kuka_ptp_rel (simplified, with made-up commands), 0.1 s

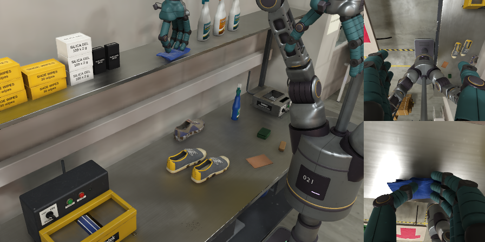R joints -7 16 -81 68 9 90 103, 329 -797 735, -1 -1 -100, -99 -13 2, 36, tips 0 -33 232, 37 31 235, 0 31 235, -37 31 234. L joints -48 16 -4 63 -15 115 129, 453 -4 958, 0 0 -100, 0 -100 0, 202, tips 0 120 232, 37 -117 234, 0 -117 234, -37 -117 234. Torso joints 377. Camera 1593 406 1373, -64 -56 -53, -68 73 5

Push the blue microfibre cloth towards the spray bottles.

R: PTP_REL {A1 -0.44, A2 -0.35, A3 0.15, A4 0.25, A5 -0.54, A6 -0.16, A7 -1.11}
R: GRIP(38.6)
